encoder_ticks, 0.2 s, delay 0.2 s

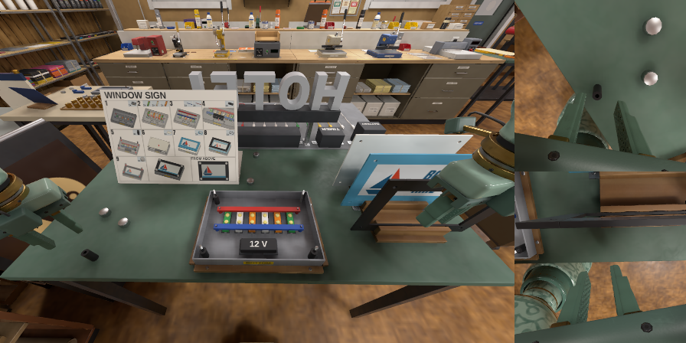R joints 135 78 -104 135 -113 122 5, 342 -313 182, 0 1 -100, 19 -98 -1, 26. L joints 140 95 -123 130 131 -119 124, 347 412 102, 1 1 -100, 74 -67 0, 36. Torso joints 261. Base. Head 0 44. Camera 180 0 450, 72 0 -69, 0 -100 0
3588,2934,868,3590,768,3433,2108,26,3638,3127,653,3524,3540,695,3462,36,261,0,0,2048,2049,2549

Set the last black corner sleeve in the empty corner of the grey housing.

3591,2944,865,3589,754,3447,2100,26,3606,3144,625,3549,3470,749,3402,36,261,0,0,2048,2048,2549
